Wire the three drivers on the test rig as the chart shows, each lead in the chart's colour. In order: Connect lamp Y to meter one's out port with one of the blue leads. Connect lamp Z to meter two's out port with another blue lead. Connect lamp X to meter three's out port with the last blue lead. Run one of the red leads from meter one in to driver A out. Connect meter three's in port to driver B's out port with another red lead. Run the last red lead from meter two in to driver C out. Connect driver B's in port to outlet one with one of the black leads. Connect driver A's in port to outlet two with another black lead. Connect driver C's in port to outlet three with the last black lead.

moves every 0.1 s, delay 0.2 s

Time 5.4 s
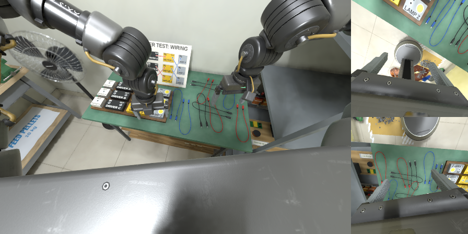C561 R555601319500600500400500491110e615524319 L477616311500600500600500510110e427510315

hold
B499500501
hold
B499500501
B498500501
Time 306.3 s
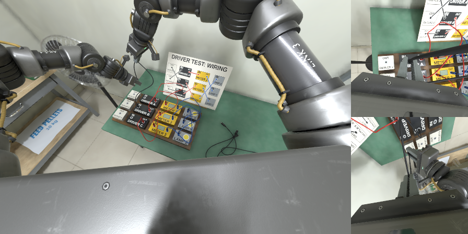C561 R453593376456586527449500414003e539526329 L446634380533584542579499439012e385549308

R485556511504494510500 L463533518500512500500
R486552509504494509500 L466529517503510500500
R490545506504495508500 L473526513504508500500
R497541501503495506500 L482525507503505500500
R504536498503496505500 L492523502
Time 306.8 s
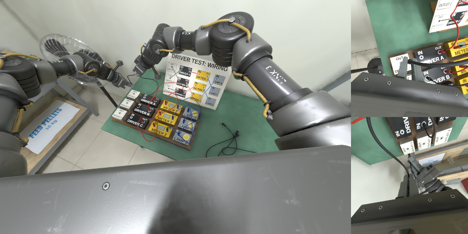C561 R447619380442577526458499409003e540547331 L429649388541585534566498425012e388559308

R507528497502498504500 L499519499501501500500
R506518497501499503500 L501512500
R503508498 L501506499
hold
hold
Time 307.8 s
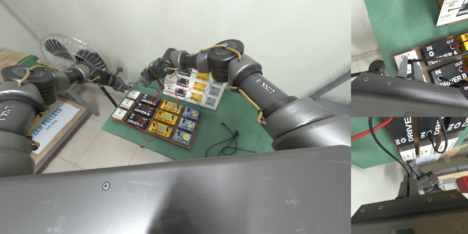C561 R447636381434571526463499407003e543563331 L424660390543584534562500422012e392569310

L501509498
L501510498
L500507499
L501506499
L501506499
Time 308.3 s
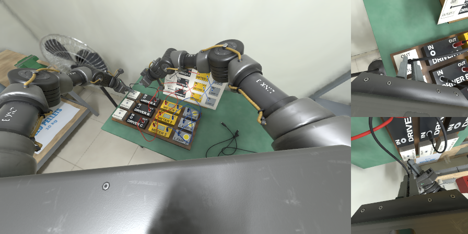C561 R447636381434571525463499407003e543563331 L424663390543584534562500422012e394571310

L500506499
L500505499
L500505499
L500506498
L500507498
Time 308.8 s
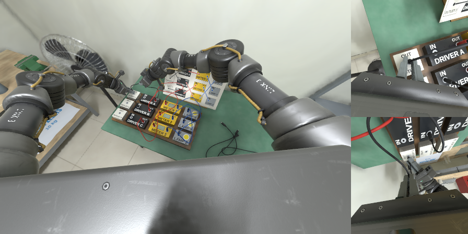C561 R447636381434571525463499407003e543563331 L424666390543584534562500422012e395574310

L500509498
L499511497
L499512497
L499513497
L499513497
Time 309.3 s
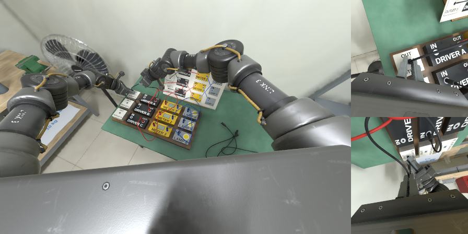C561 R447636381434571526463500407003e542563332 L424668391544583535562501422012e396576311

hold
hold
hold
L499505498
L500501498
L500499498
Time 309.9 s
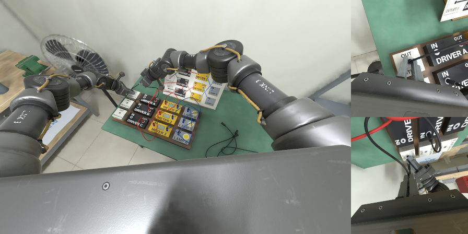C561 R447636381434571526463500407003e542563332 L424668392544583535562501421012e397577311

L500498498
hold
hold
hold
R501499498501500500517 L500498498500500501510
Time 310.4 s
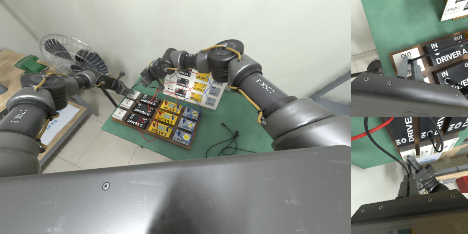C561 R447636381434571525463499407003e543563331 L424668390543584534562500421012e396575309

L500498498500500501508
hold
hold
R501500498500500500508 L500499498500500500510
R502501498
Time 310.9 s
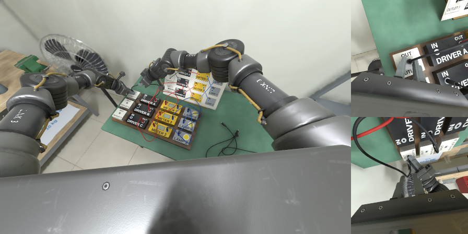C561 R447636380434571526463500407020e543563331 L424668390542584534562501422020e396575310

R505502498e502499501 L501500499500500500519
R510500496e509497503 L501497498
R515496494e518494504 L499491497
R522486490e528487507 L495480495e486481498
R527476487500499500503e535478508 L493470493e480474495
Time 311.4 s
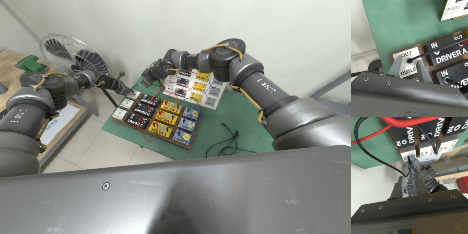C561 R449637380434571526463500407028e545562332 L424668390542584534562501422039e396575310

R530468483501497499500e538471507 L491460490e475467493
R532465478502495497500e538467504 L491455488e474465490
R536470471503493495500e537466502 L494451488500499499500e476462490
R540479466504490492500 L501450488e480464489
R545490462504488489500 L516454486499502499500
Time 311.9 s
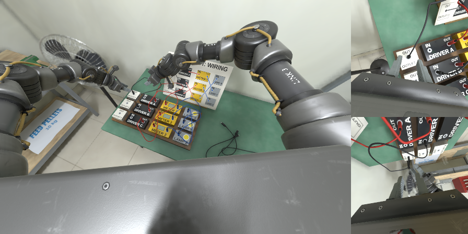C561 R462625373435571525466502406031e562551335 L420653386542584534562501422039e385561306

R547497460503487488492 L530464482498505500500
R549503460503487488500 L544476480499507500500
R549505461503487488489 L551486479499508500500
R550506459503486488500e525479492 L555493478500509500500e513492509
R549507459503486488500 L551495480500508501500
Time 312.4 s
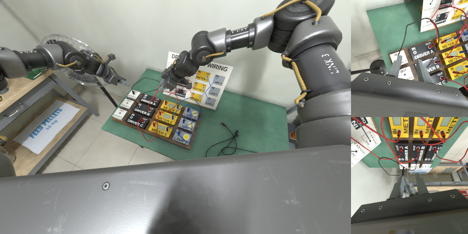C561 R484620356443580519486513402023e579537334 L429633380544584532559500419039e379547303

R549508459502486487500 L539497483500506500500
R548509460501486487500 L525498489501504500500
R549511460500486487500 L512499494
R549513461500486488500e516491492 L504499497500501500500
R550517463498487487500e514497494
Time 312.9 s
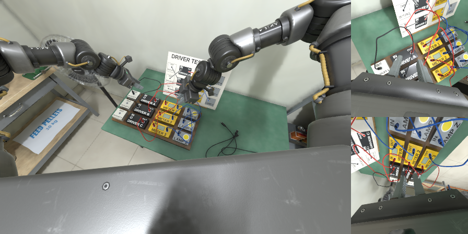C561 R506623338456589512510518402020e591529329 L450631371547584527550500413039e383544307

R549521466497489487500e516510497 L500500500
R548527467496490487500e515520500
R546532468496491488500e513527501
R542537470496493489500e510536501
R538541471497495489500e508545502
